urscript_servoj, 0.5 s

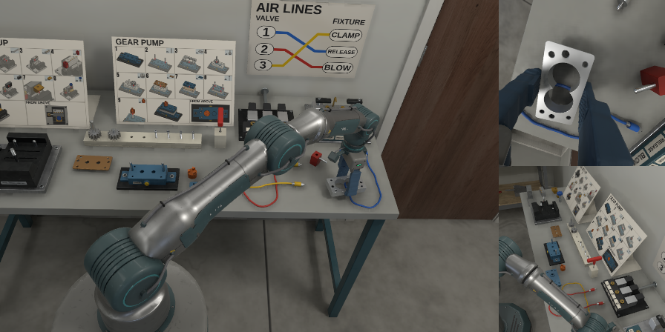R joints 33 69 45 0 66 28, 664 -411 882, 0 0 -100, 87 49 0, 59. Torso joints 214. Camera -329 -312 1928, 66 14 -73, 27 -96 6
servoj([0.5754, 1.1994, 0.7898, 0.0015, 1.1498, 0.4806])
rq_move(87)
set_torso([0.214])

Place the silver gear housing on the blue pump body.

servoj([0.5524, 0.9935, 0.9044, 0.0023, 1.2391, 0.3769])
rq_move(115)
